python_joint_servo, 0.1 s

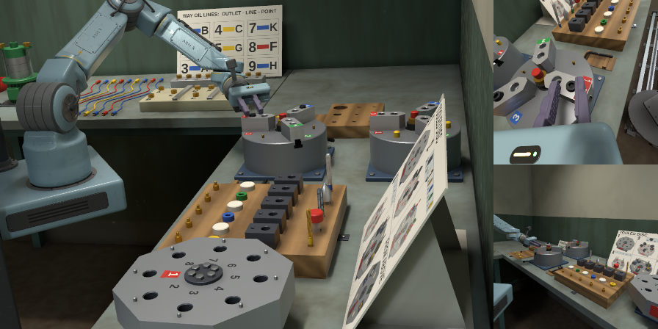R joints -47 63 -56 107 -43 59 -74, 523 -93 139, -15 -93 -33, -99 15 2, 24. Torso joints 513. Base. Camera -166 -1643 622, 37 86 -35, 90 -43 -9
arm.servo_j([-0.815, 1.096, -0.980, 1.869, -0.750, 1.033, -1.284])
arm.gripper.move(0.024)
torso.move(0.513)
base.move(0.000, 0.000, 0.000)

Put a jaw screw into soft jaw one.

arm.servo_j([-0.827, 1.084, -0.985, 1.868, -0.755, 1.051, -1.296])
arm.gripper.move(0.030)
